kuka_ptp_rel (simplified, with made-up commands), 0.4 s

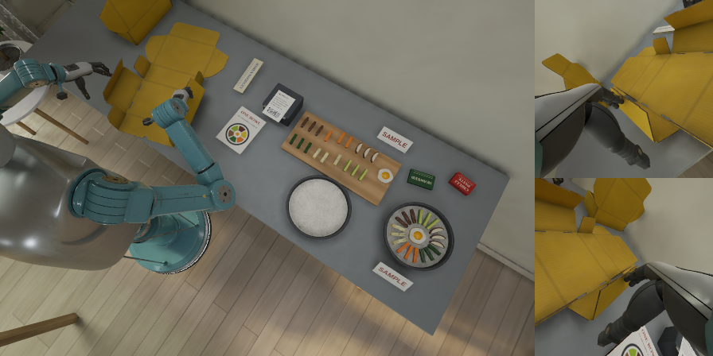R joints 27 37 -28 131 30 -88 29, 442 -179 137, 4 2 -100, 95 30 4, 96, tips 15 -12 123, 21 106 124, 4 107 125. L joints 32 45 -35 131 33 -82 36, 444 188 136, 4 -1 -100, -95 31 -4, 96, tips 15 13 123, 22 -106 124, 4 -106 125. Torso joints 321. Base. Camera 63 -655 1066, 24 12 -96, 31 -95 -5

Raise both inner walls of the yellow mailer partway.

R: PTP_REL {A1 7.78, A2 -12.42, A3 -10.22, A4 -5.36, A5 -6.90, A6 -9.15, A7 4.08}
L: PTP_REL {A1 7.57, A2 -14.19, A3 -8.78, A4 -4.86, A5 -5.92, A6 -11.18, A7 3.69}
